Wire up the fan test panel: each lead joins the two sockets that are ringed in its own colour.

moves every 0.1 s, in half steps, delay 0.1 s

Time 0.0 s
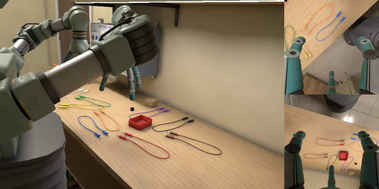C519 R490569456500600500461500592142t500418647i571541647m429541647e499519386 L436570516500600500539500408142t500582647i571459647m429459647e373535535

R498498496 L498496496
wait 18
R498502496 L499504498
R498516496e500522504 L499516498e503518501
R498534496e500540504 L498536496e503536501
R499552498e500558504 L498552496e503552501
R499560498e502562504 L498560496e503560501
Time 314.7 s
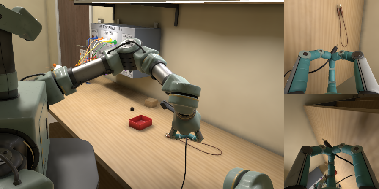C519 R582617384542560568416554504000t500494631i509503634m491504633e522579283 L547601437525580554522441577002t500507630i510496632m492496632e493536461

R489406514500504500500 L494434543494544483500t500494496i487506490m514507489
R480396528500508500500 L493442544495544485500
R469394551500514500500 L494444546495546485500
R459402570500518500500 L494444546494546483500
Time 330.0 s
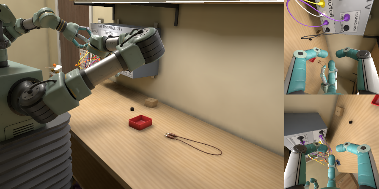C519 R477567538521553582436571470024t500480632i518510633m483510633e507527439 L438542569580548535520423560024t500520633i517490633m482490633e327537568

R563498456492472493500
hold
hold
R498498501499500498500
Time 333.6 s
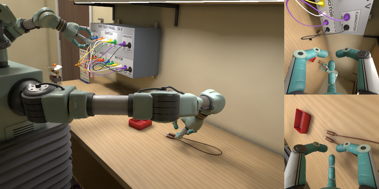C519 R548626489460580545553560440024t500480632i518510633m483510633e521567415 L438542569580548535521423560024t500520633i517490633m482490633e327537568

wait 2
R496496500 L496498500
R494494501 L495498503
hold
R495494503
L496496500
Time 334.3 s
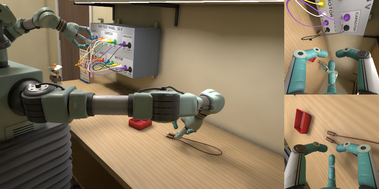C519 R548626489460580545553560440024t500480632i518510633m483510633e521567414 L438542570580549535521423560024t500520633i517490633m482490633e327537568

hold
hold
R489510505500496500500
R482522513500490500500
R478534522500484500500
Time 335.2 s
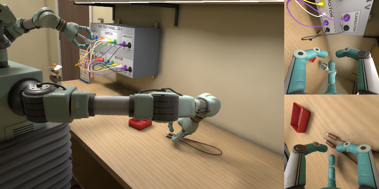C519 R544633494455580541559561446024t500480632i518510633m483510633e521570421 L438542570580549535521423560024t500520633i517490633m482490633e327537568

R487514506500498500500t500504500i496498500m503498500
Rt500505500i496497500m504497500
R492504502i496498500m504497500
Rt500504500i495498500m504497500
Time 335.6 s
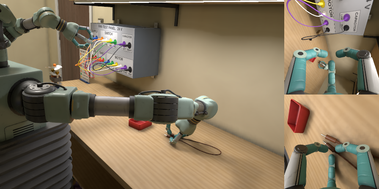C519 R542635495455579540560561448019t500483632i516509633m485509633e521572422 L438542569580548535521423560024t500520633i517490633m482490633e327537568

R496502500t500504500i495498500m504497500
Rt500504500i495498500m504498500
Rt500504500i495498500m505498500
Rt500504500i495499500m505498500
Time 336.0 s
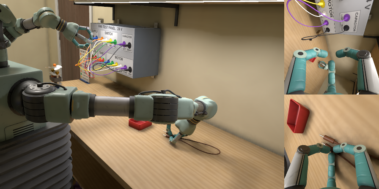C519 R542636496455580540560561448009t500488632i512505633m489506633e521572422 L438542570580549535521423560024t500520633i517490633m482490633e327537568

Rt500501499i496499498m503498498
R495496498t500503498i493498495m506497495
R496490497t500504498i492497495m507496495 L497498499
R496478497i492497495m508496495
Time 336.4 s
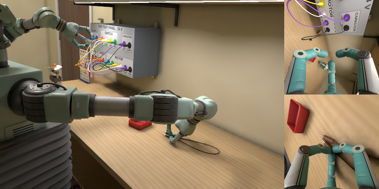C519 R542636496455579540560561448005t500490632i511504634m491505634e521572422 L438542570580548535521423560024t500520633i517490633m482490633e327537568

R496466497t500504498i491497494m508496494
R496452500i491497494m509496494
R491440500500502500500t500503498i490496493m509496493
R470428502501508502500t500504498m510495493
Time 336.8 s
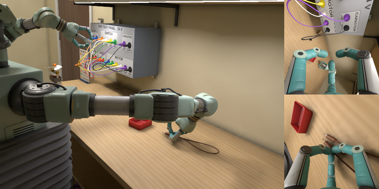C519 R542631495455580540560561448002t500493630i510504633m492504633e521570421 L438542570580549535521423560024t500520633i517490633m482490633e327537568

R445422502501516502500i489495492m511495492
R420426506500524504500e493466428
R407434506501530506500t500505497i488495491m512494491
R399446508502536508500t500506497i487494490m513494490
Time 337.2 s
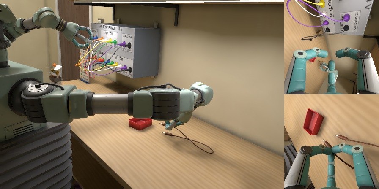C519 R535620496457579544555561443002t500493630i510504633m492504633e521565412 L438542570580549535521423560024t500520633i517490633m482490633e327537568

R397456509504538509500t500506496i486494489m514493489
R397462509504540509500
R397464509504540509500t500507496i485493488m515492488
R393462508504538509500
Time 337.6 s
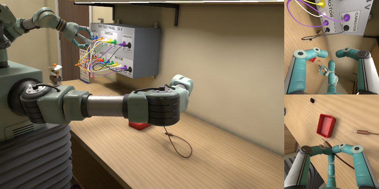C519 R519612498464577553540564434001t500494630i510504633m492504633e519563399 L438542570580548535521423560024t500520633i517490633m482490633e327537568

R391462509504536509500
R395464509504532509500
R406470509504526507500e497482499
R425474506503518505500
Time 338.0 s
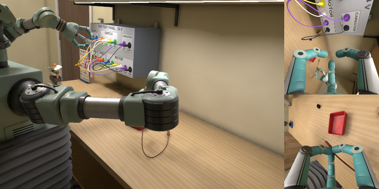C519 R502606500473574562522567429001t500494631i509504634m492504634e517562393 L438542570580549535521423560024t500520633i517490633m482490633e327537568

R444482503502512504500
R467488501501506502500
hold
hold
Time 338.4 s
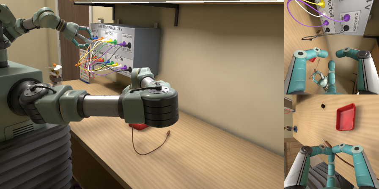C519 R491603501478573565514568429001t500494631i509504634m492504634e517560393 L438542570580549535521423560024t500520633i517490633m482490633e327537568

hold
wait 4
R499500498
hold
hold
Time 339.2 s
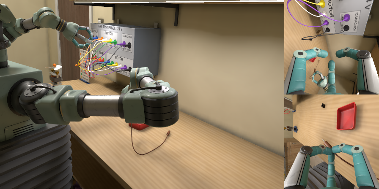C519 R491603501477572565514569429001t500494631i509504634m492504634e517560393 L438542570580549535521423560024t500520633i517490633m482490633e327537568

hold
R497496499 B500500499
B500498491
B500495477
B499491460
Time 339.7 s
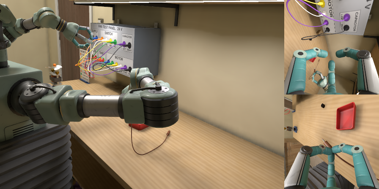C519 R491603500478573565514568428001t500494631i509504634m492504634e516560392 L439542569581548534521423560024t500520633i517490633m482490633e328537568

B498488445
L503496492500500500500 B498485435
L501496493 B498484429
B498484428
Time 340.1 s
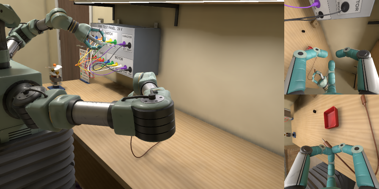C519 R502603481488573568503568427001t500494631i509504634m492504634e511560370 L459542556585548522529423556024t500520633i517490633m482490633e350537571

B498486432
B499488441
B499490454
B499493470
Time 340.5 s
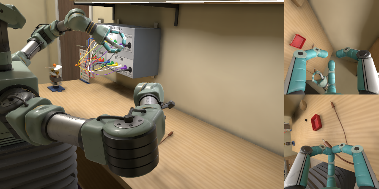C519 R511603452501572569489569428001t500494631i509504634m492504634e498560342 L484542534587549506540423550024t500520633i517490633m482490633e379537570

B500497485
B501498488
B502495477
B503491460
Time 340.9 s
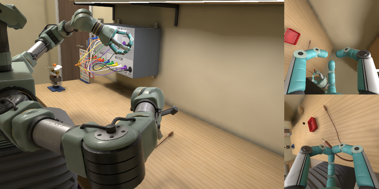C519 R512603442505572569485569429001t500494631i509504634m492504634e493560334 L491542526588548500543423547024t500520633i517490633m482490633e388537569

B504488444
B504485434
B504484429
B504484430
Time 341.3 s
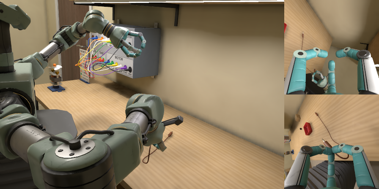C519 R516603421515573567474568432001t500494631i509504634m492504634e481560316 L507542508587548487549423540024t500520633i517490633m482490633e411537564

B504486435
B504488445
B503491458
B501495475
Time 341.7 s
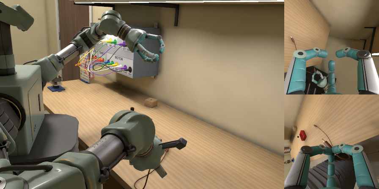C519 R516603393527572563462569438001t500494631i509504634m492504634e462560296 L523542479583549472556423530024t500520633i517490633m482490633e439537553

hold
hold
hold
hold
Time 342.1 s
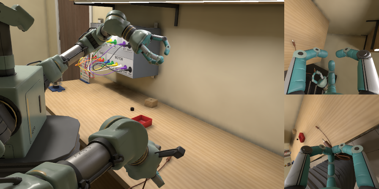C519 R514603387530572562460569440001t500494631i509504634m492504634e457560292 L525542473581548468557423528024t500520633i517490633m482490633e445537550

hold
hold
hold
hold
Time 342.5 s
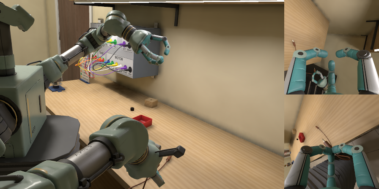C519 R515603387530572562459569440001t500494631i509504634m492504634e457560292 L525542473581549468557423528024t500520633i517490633m482490633e445537550

hold
R504510504502506499500 L498514492503496501500
R512522507504514500500 L499532480504492503500
R519536511507524501500 L499558467508484503500
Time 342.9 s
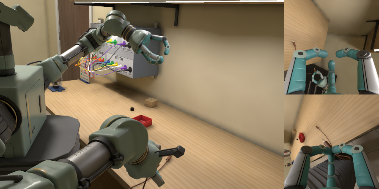C519 R515603387530572562459569440001t500494631i509504634m492504634e457560292 L525543473582549468557423528024t500520633i517490633m482490633e445537549

R524540513509530500500 L499574458510478506500
R522542514509536500500 L500586451513470509500
R522540514511536499500 L501588448514466511500
R521538514511534499500 L499586449517462512500
